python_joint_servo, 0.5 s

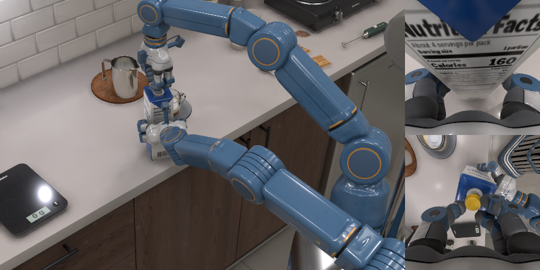R joints 15 41 -9 46 -13 85 -149, 550 -440 1175, 0 0 -100, -61 79 0, 17, tips 0 -22 116, 15 21 118, -15 15 115. L joints -38 87 4 50 86 15 -24, 536 -429 1024, 31 -85 -43, -93 -37 4, 61, tips 0 43 115, 16 -40 117, -14 -40 117. Torso joints 259. Camera 396 1005 2240, 1 -76 -65, -100 -5 4
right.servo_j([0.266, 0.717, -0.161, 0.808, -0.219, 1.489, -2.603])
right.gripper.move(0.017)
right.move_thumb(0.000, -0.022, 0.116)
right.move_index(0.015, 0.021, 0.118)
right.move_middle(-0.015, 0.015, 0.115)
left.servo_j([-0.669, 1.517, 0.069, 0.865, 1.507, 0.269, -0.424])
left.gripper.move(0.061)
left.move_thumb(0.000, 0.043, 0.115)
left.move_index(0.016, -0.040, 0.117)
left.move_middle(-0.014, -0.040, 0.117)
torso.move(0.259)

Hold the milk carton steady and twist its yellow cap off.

right.servo_j([0.268, 0.727, -0.161, 0.794, -0.218, 1.494, -2.604])
right.gripper.move(0.002)
right.move_thumb(0.000, -0.018, 0.115)
right.move_index(0.013, 0.012, 0.114)
right.move_middle(-0.015, 0.015, 0.116)
left.servo_j([-0.667, 1.524, 0.061, 0.862, 1.501, 0.268, -0.414])
left.gripper.move(0.046)
left.move_thumb(0.000, 0.029, 0.113)
left.move_index(0.012, -0.030, 0.116)
left.move_middle(-0.018, -0.029, 0.114)
